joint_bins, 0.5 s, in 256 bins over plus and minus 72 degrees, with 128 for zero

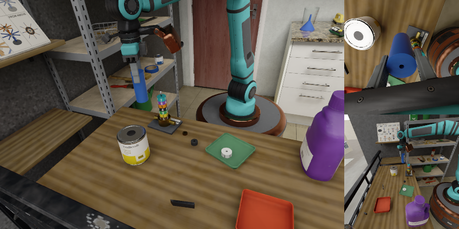R joints 30 10 87 0 84 -138, 664 -349 253, 0 0 -100, -95 -31 0, 44. Camera 1254 -1 542, -76 -31 -57, -31 95 -9

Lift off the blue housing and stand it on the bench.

128 133 140 128 111 128 89
